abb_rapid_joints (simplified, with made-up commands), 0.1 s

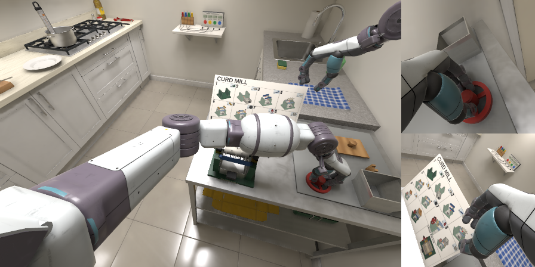R joints 111 63 -101 101 95 -55 4, 701 -305 1223, -1 0 -100, 83 56 -1, 34, tips 21 31 153, 34 85 154, 9 85 154. L joints 70 -6 -88 78 66 -52 -5, 483 -428 919, 0 0 -100, -3 100 0, 23, tips 21 -37 153, 34 -80 154, 9 -80 154. Torso joints 568. Base. Camera 105 12 1546, 66 11 -75, 16 -99 0
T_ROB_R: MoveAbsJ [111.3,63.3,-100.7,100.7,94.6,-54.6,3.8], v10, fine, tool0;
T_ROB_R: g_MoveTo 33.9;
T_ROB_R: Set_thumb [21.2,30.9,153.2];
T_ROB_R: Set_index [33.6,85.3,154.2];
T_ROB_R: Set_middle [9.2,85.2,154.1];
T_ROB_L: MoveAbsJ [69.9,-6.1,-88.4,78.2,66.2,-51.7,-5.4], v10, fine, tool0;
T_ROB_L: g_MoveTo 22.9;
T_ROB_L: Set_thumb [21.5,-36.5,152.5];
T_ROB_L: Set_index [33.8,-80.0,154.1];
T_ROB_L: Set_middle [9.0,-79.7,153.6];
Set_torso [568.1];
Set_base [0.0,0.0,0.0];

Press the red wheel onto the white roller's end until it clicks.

T_ROB_R: g_MoveTo 34.2;
T_ROB_R: Set_thumb [21.0,30.6,153.2];
T_ROB_R: Set_middle [9.2,85.8,154.1];
T_ROB_L: g_MoveTo 7.0;
T_ROB_L: Set_thumb [24.3,-65.1,143.3];
T_ROB_L: Set_index [31.7,-67.4,150.4];
T_ROB_L: Set_middle [7.9,-67.8,149.2];
